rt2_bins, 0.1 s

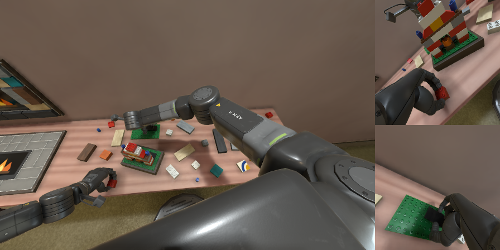R 540 37 41, -1 4 -100, 87 -49 -3, 16, tips 17 25 107, 17 67 108, 6 45 63, -10 43 56, -22 41 51. L 314 251 25, -1 0 -100, -90 43 1, 26, tips 15 -25 124, 24 -67 125, 6 -66 125, -10 -43 56, -22 -42 51. Base. Head -20 54. Camera 61 -23 664, 55 -20 -81, -34 -94 0

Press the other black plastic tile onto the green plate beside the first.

0 135 138 125 129 127 138 254 128 128 128 128 128 128 128 128 128 128 128 128 128 128 128 128 128 128 128 128 128 225 128 128 128 128 128 128 128 128 128 128 128 128 128 128 128 128 128 128 128 128
